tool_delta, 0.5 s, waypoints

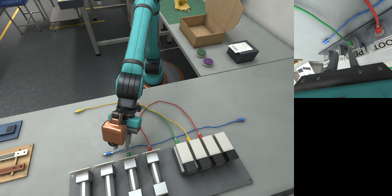R -107 546 190, -18 74 -65, 96 0 -27, 30. Camera 625, -2 80 60, 100 3 0

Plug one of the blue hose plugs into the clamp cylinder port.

R504475508552499556500
